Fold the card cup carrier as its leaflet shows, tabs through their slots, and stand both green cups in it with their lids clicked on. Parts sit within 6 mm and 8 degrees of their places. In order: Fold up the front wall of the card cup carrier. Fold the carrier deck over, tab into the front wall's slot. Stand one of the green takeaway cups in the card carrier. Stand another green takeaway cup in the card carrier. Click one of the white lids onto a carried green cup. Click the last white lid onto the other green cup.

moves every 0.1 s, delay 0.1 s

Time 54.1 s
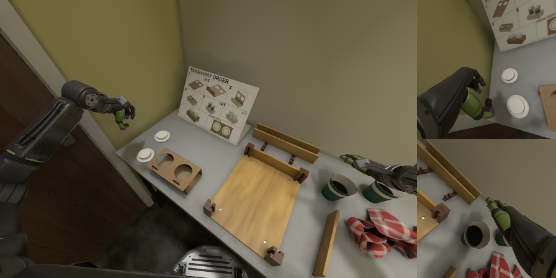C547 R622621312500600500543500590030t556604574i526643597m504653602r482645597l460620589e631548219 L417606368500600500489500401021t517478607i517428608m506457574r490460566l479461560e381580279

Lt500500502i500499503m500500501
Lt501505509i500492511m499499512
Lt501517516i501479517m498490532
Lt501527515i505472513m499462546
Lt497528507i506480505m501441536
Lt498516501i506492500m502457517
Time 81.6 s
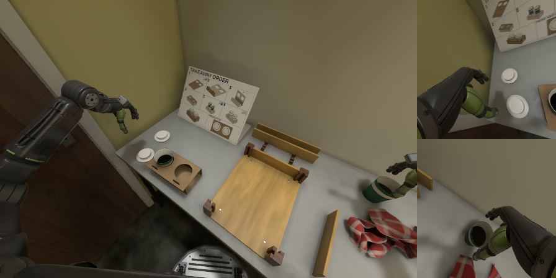C547 R662622311500600500559500581094t515492624i524601625m506602625r490540566l479539559e632551221 L417606368500600500489500401073t515497625i523409626m506409626r490460566l479461560e381580279

R503516500t500507500i500493500m500494500
R500517499t500513500i500487500m500488500
R500516499t500512500i500488500m500488500
R499509499t500498500i500494500m500495500
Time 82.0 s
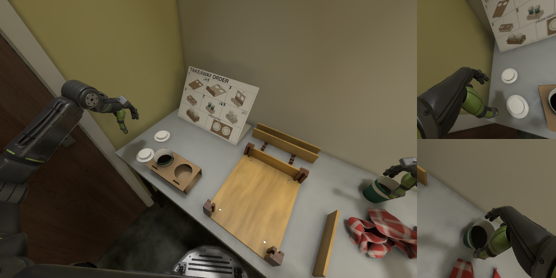C547 R663630312500600500559501581076t515501624i524591625m506593625r490540566l479539559e632552223 L417605368500600500489500401073t515497625i523409626m506409626r490460566l479461560e381580279

Rt500497500i500498500
Rt500507500i499497500m500499499r500500499l500500499
Rt500513500i499496500m500497499r500500497l500500497
Rm500497500
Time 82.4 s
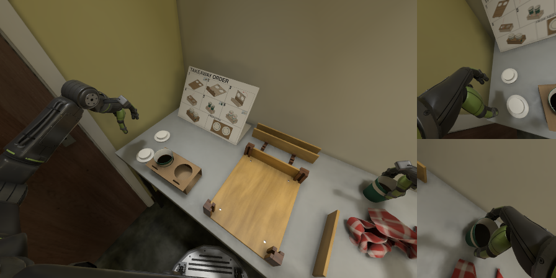C547 R663632312500600500559500581070t515504624i524588625m506590625r490540565l479539558e632552224 L417606368500600500489500401073t515497625i523409626m506409626r490460566l479461560e381580279

Ri500495500m500496500r500500497l501500497
Rr500500497
Rl500501498
Rr500500497l500500498
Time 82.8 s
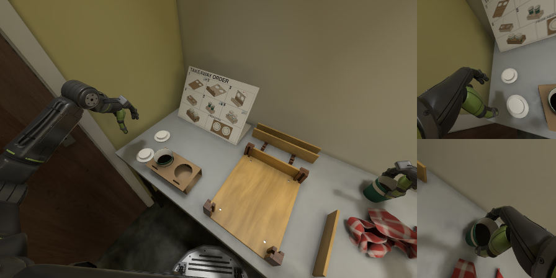C547 R663632312500600500559500581069t515505624i524588625m506589625r490540561l479540555e632552224 L417606368500600500489500401073t515497625i523409626m506409626r490460566l479461560e381580279

R499497499
R499492499r500501498l500501498
R499485500
R499478500
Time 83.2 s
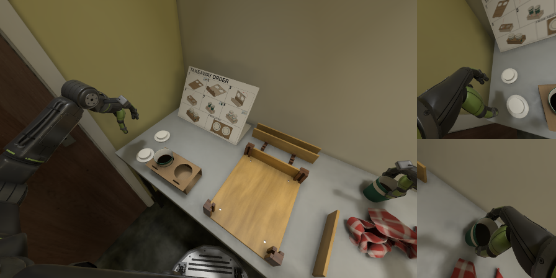C547 R663630312500600500559500581069t515505624i524588625m506589625r490541559l479540553e632552223 L417605368500600500489500401073t515497625i523409626m506409626r490460566l479461560e381580279

R499475499t501508500r500501499l500501499
R499481499
hold
hold
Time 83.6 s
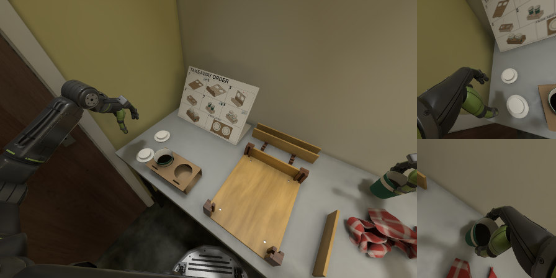C547 R663622312500600500559500581069t515505624i524588625m506589625r490542558l478541552e632551221 L417605368500600500489500401073t515497625i523409626m506409626r490460566l479461560e381580279

hold
hold
R499488499501498500500
R498477499501495500500
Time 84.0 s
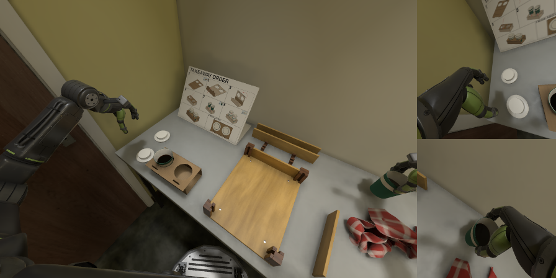C547 R663622312500600500558501581069t515505624i524588625m506589625r490542558l478541552e631550220 L417606368500600500489500401073t515497625i523409626m506409626r490460566l479461560e381580279

R494468499500492500500
R487466500500490500500
R471476502500491500500
R457488504500492500500e500501495
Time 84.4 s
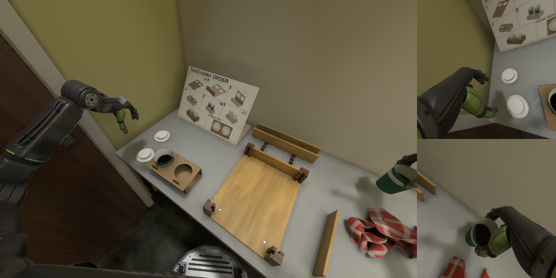C547 R657609312500600500547500589069t515505624i524588625m506589625r490542558l478541552e631548216 L417605368500600500489500401073t515497625i523409626m506409626r490460566l479461560e381580279

R449495505500493500500e500504496
R447497504500493500500e500502499
R447498503500493500500
R446499504500493500500
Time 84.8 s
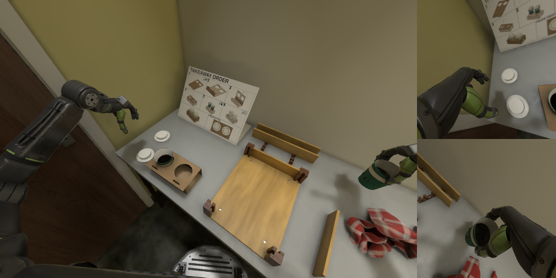C547 R637608314500600500538500593069t515505624i524588625m506589625r490542558l478541552e631549215 L417606368500600500489500401073t515497625i523409626m506409626r490460566l479461560e381580279

R445499505500494501500
R446498505500494501500
R447498504500493500500
R447498504500493500500
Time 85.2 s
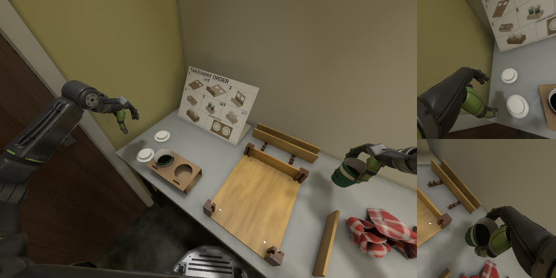C547 R614608317500600500529500596069t515505624i524588625m506589625r490542558l478541552e632551221 L417606368500600500489500401073t515497625i523409626m506409626r490460566l479461560e381580279

R446498504500493500500
R447498504500493501500
R447498505500493501500
R447498504500493500500
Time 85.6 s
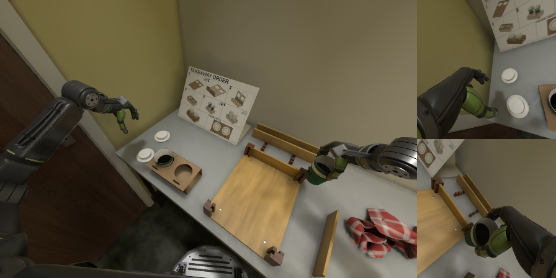C547 R587608319500600500517500599069t515505624i524588625m506589625r490542558l478541552e632554234 L417606368500600500489500401073t515497625i523409626m506409626r490460566l479461560e382580279

R446498504500493500500
R447498504500493500500e490509547
R447499504500493500500t499508500
R447498504500493500500
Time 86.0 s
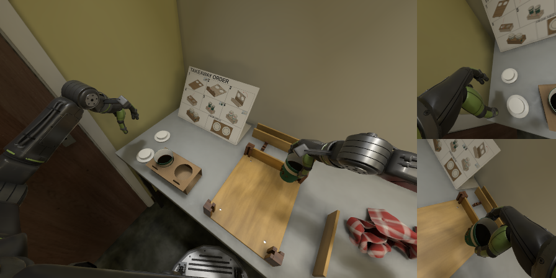C547 R567607321500600500508500600069t515505624i524588625m506589625r490542558l478541552e628559255 L417605368500600500489500401073t515497625i523409626m506409626r490460566l479461560e382580279

R448498505500493500500
R447499505500493500500
R447499504500493500500
R448498503500493500500e463505545
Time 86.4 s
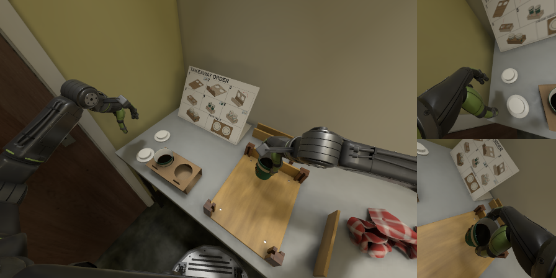C547 R543607323500600500497500600069t514505624i524588625m506589625r490542558l478541552e616563276 L417605368500600500489500401073t515497625i523409626m506409626r490460566l479461560e382580278

R448498504500493500500e462504541
R447498504500493501500e457503538
R448499504500493501500e458503533
R449498504501493500500e455504529
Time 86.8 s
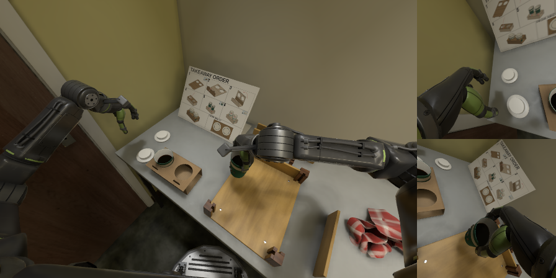C547 R520607325500600500487500599069t514505624i524588625m506589625r490542558l478541552e598565293 L417606368500600500489500401073t515497625i523409626m506409626r490460566l479461560e382580278

R449498504501494500500e454502526
R448498504500494501500t501508500e454500522
R448498504500493501500e454500518
R449498504501493500500e454501514
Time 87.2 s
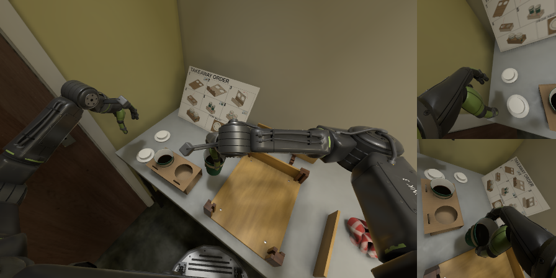C548 R496607327500600499477501597069t515505624i524588625m506589625r490542558l478541552e577566303 L417606368500600500489500401073t515497625i523409626m506409626r490460566l479461560e382580278

R450499504501493500500e454499511
R452499503501493501500
R467504502500494501500
R483507501500495501500
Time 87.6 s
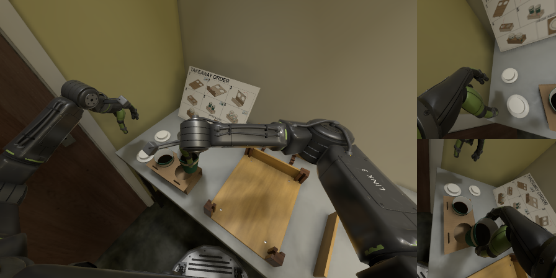C548 R474608329500600500466500594069t515505624i524588625m506589625r490542558l478541552e560566307 L417606368500600500489500401073t515497625i523409626m506409626r490460566l479461560e382580278

R496506500
R501501499501499501500
hold
hold
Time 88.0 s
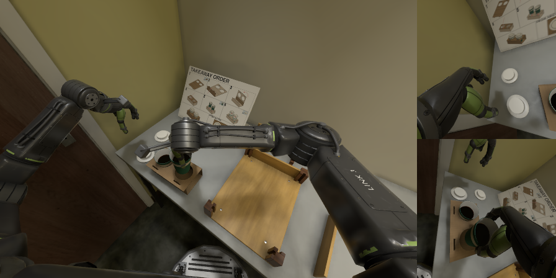C548 R472610330500600500463500593069t515505624i524588625m506589625r490542558l478541552e559567306 L417606368500600500489500401073t515497625i523409626m506409626r490460566l479461560e382580278

hold
hold
R501499498
R502499498
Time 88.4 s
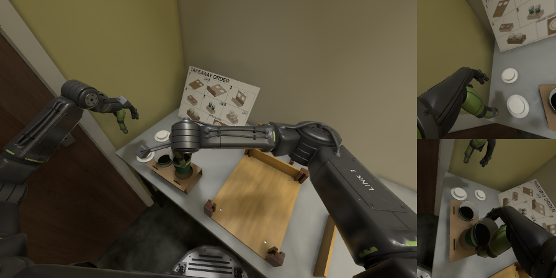C548 R472610330500600500463499593069t515505624i524588625m506589625r490542558l478541552e559567306 L417606368500600500489500401073t515497625i523409626m506409626r490460566l479461560e382580278

hold
hold
hold
hold
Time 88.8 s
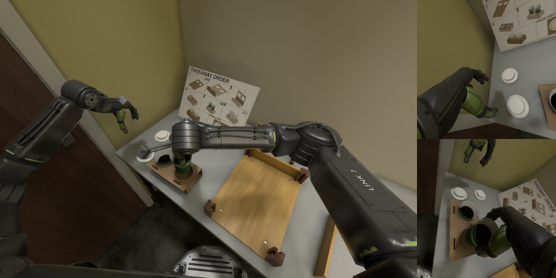C548 R472610330500600500463499593069t515505624i524588625m506589625r490542558l478541552e559567306 L417606368500600500489500401073t515497625i523409626m506409626r490460566l479461560e382580278

hold
hold
hold
hold
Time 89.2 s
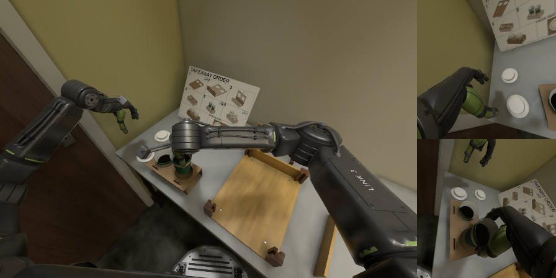C548 R472610330500600500463499593069t515505624i524588625m506589625r490542558l478541552e559567306 L417606368500600500489500401073t515497625i523409626m506409626r490460566l479461560e382580278

hold
hold
hold
hold
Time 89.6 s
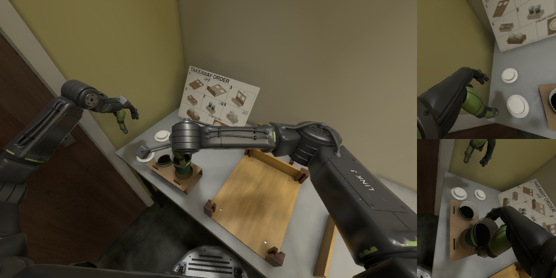C548 R472610330500600500463499593069t515505624i524588625m506589625r490542558l478541552e559567306 L417606368500600500489500401073t515497625i523409626m506409626r490460566l479461560e382580278

hold
hold
hold
Rt502508501
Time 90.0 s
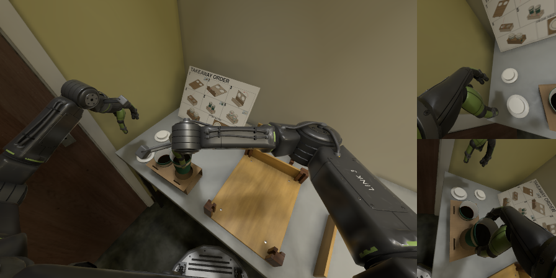C548 R472610330500600500463499593069t515505624i524588625m506589625r490542558l478541552e559567306 L417606368500600500489500401073t515497625i523409626m506409626r490460566l479461560e382580278

hold
hold
hold
Rt499508500
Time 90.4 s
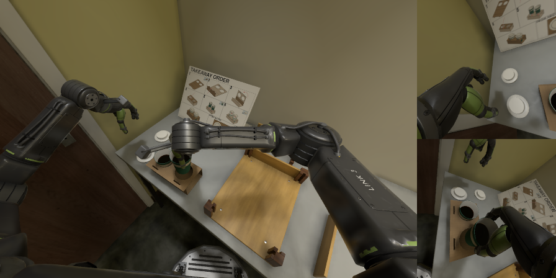C548 R472610330500600500463499593069t517505625i524588625m506589625r490542558l478541552e559567306 L417606368500600500489500401073t515497625i523409626m506409626r490460566l479461560e382580278

hold
hold
hold
hold
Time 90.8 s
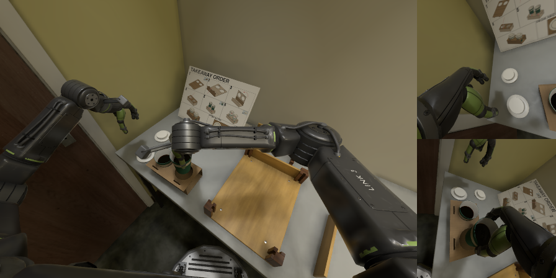C548 R472610330500600500463499593069t515505625i524588625m506589625r490542558l478541552e559567306 L417606368500600500489500401073t515497625i523409626m506409626r490460566l479461560e382580278

hold
hold
hold
hold
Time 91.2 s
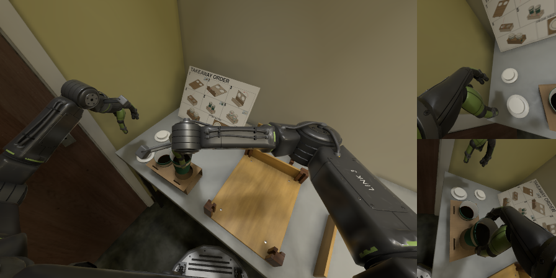C548 R472610330500600500463499593069t515505625i524588625m506589625r490542558l478541552e559567306 L417606368500600500489500401073t515497625i523409626m506409626r490460566l479461560e382580278

hold
hold
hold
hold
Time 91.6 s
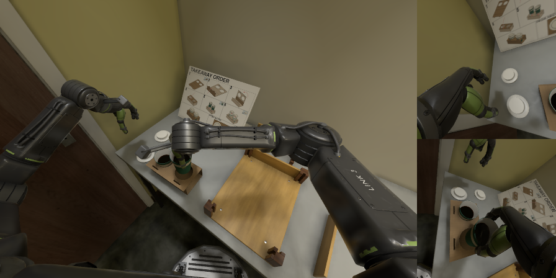C548 R472610330500600500463499593069t515505625i524588625m506589625r490542558l478541552e559567306 L417606368500600500489500401073t515497625i523409626m506409626r490460566l479461560e382580278

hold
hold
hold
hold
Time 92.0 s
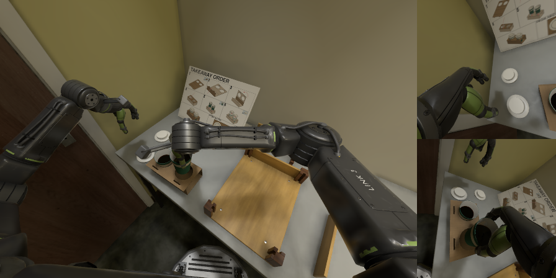C548 R472610330500600500463499593069t515505625i524588625m506589625r490542558l478541552e559567306 L417606368500600500489500401073t515497625i523409626m506409626r490460566l479461560e382580278

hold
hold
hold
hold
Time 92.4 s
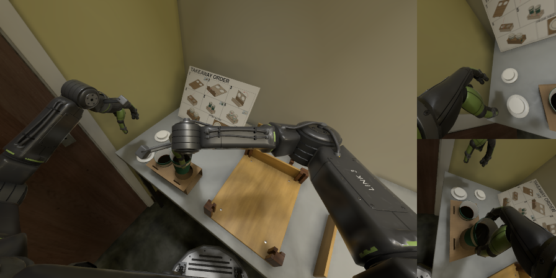C548 R472610330500600500463499593069t515505625i524588625m506589625r490542558l478541552e559567306 L417606368500600500489500401073t515497625i523409626m506409626r490460566l479461560e382580278

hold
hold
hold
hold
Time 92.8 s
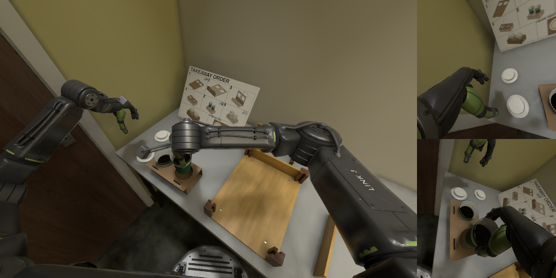C548 R472610330500600500463499593069t515505625i524588625m506589625r490542558l478541552e559567306 L417606368500600500489500401073t515497625i523409626m506409626r490460566l479461560e382580278

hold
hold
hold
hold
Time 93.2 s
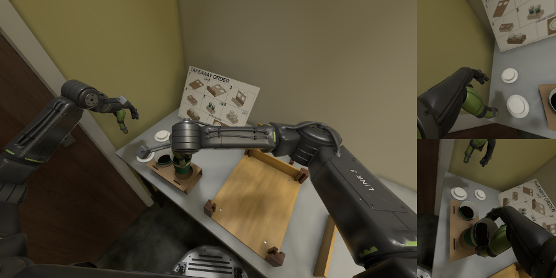C548 R472610330500600500463499593069t515505625i524588625m506589625r490542558l478541552e559567306 L417606368500600500489500401073t515497625i523409626m506409626r490460566l479461560e382580278

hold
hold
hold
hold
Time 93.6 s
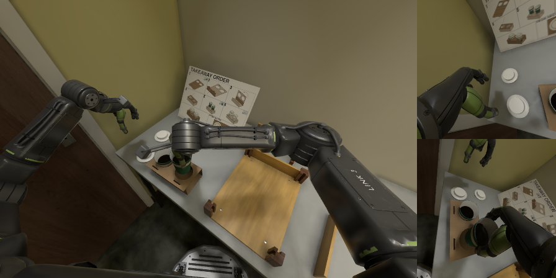C548 R472610330500600500463499593069t515505625i524588625m506589625r490542558l478541552e559567306 L417606368500600500489500401073t515497625i523409626m506409626r490460566l479461560e382580278

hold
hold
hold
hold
